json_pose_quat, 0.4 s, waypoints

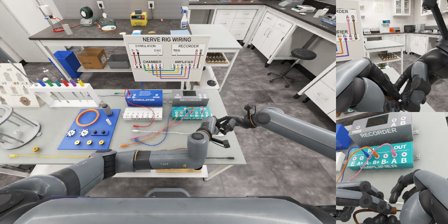R 425 -260 129, -33 73 -60, 84 -7 -54, 9, tips 16 28 107, 26 64 109, 6 44 68, -13 41 61. L 422 -249 155, 18 -64 -75, -96 6 -28, 1, tips 15 -37 123, 24 -52 125, 6 -56 125, -13 -42 56. Base. Head 0 52. Camera 125 0 663, 62 0 -79, 0 -100 0
{"right": {"position": [0.425, -0.260, 0.129], "rotation": [0.437, -0.728, -0.521, -0.089], "gripper": 0.009, "thumb": [0.016, 0.028, 0.107], "index": [0.026, 0.064, 0.109], "middle": [0.006, 0.044, 0.068], "ring": [-0.013, 0.041, 0.061]}, "left": {"position": [0.422, -0.249, 0.155], "rotation": [0.150, 0.606, -0.711, 0.322], "gripper": 0.001, "thumb": [0.015, -0.037, 0.123], "index": [0.024, -0.052, 0.125], "middle": [0.006, -0.056, 0.125], "ring": [-0.013, -0.042, 0.056]}, "base": [0.000, 0.000, 0.000], "head": [0.000, 0.907]}

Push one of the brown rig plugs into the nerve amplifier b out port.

{"right": {"position": [0.425, -0.260, 0.131], "gripper": 0.014, "thumb": [0.019, 0.023, 0.108], "index": [0.026, 0.065, 0.109], "middle": [0.006, 0.044, 0.074], "ring": [-0.013, 0.040, 0.066]}, "left": {"position": [0.423, -0.249, 0.154], "gripper": 0.000, "thumb": [0.020, -0.066, 0.110], "index": [0.023, -0.037, 0.117], "middle": [0.006, -0.042, 0.117]}}
